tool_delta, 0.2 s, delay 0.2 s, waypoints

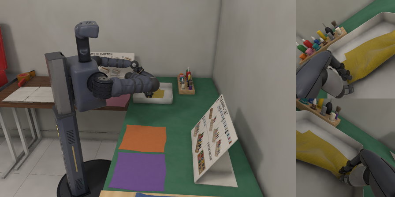R -1 807 1641, 17 98 13, 98 -16 -8, 0, tips 14 37 126, 24 48 125, 7 54 127, -10 43 57, -22 42 51. L 13 807 1834, 15 98 -15, -98 16 8, 11, tips 11 -15 125, 21 -38 121, 5 -44 121, -10 -43 56, -22 -42 51. Base. Camera 842, 0 45 89, 100 1 0

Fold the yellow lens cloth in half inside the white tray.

R500500500501500500500t502515496i499495498m499493497r500500499l500500500 L505486488500492501499t500500500i500499500m500499500r500501500l501501500 B500500500
